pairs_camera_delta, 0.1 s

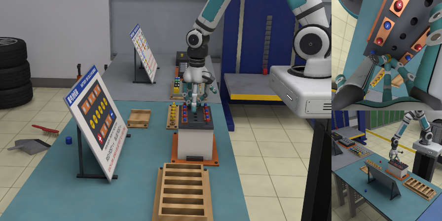R 115 -28 1615, -1 94 35, -90 -16 40, 5, tips 0 -6 145, 111 -36 130, 9 10 146, -4 11 145, -118 -38 124. Base. Camera 684, 1 -94 -34

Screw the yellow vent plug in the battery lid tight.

position x=+0 y=+0 z=+0 rotation rx=-0.3 ry=+23.3 rz=+9.0 grip=-5 thumb thumb_x=+0 thumb_y=+18 thumb_z=-12 index index_x=+1 index_y=+0 index_z=-1 middle middle_x=-8 middle_y=-10 middle_z=-8 ring ring_x=+6 ring_y=-13 ring_z=-8 little little_x=+0 little_y=+0 little_z=+0 | base forward=+0 left=+0 turn_left=+0.0
